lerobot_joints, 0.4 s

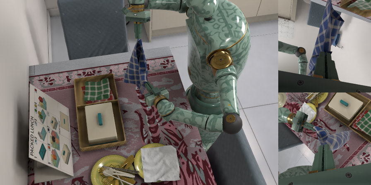R joints 107 6 -44 87 144 -137 -94, 462 40 461, 8 48 -87, 77 -59 -25, 2. L joints 84 83 -87 121 -18 41 -109, 447 196 270, 26 -95 -14, 96 27 1, 2. Torso joints 252. Base. Camera 675 1277 1629, -10 -61 -79, -98 19 -1
{"right_j1.pos": 107.5, "right_j2.pos": 6.0, "right_j3.pos": -44.5, "right_j4.pos": 86.8, "right_j5.pos": 144.0, "right_j6.pos": -136.6, "right_j7.pos": -93.6, "right_grip.pos": 1, "left_j1.pos": 83.7, "left_j2.pos": 83.4, "left_j3.pos": -86.8, "left_j4.pos": 121.2, "left_j5.pos": -18.2, "left_j6.pos": 41.1, "left_j7.pos": -109.0, "left_grip.pos": 2, "t1.pos": 251.7, "forward.pos": 0.0, "left.pos": 0.0, "turn_left.pos": 0.0}

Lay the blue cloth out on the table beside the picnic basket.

{"right_j1.pos": 107.6, "right_j2.pos": 6.0, "right_j3.pos": -44.4, "right_j4.pos": 86.7, "right_j5.pos": 144.1, "right_j6.pos": -136.7, "right_j7.pos": -93.6, "right_grip.pos": 0, "left_j1.pos": 82.2, "left_j2.pos": 85.9, "left_j3.pos": -86.6, "left_j4.pos": 119.9, "left_j5.pos": -17.7, "left_j6.pos": 45.3, "left_j7.pos": -113.4, "left_grip.pos": 27, "t1.pos": 251.7, "forward.pos": 0.0, "left.pos": -0.2, "turn_left.pos": 0.0}
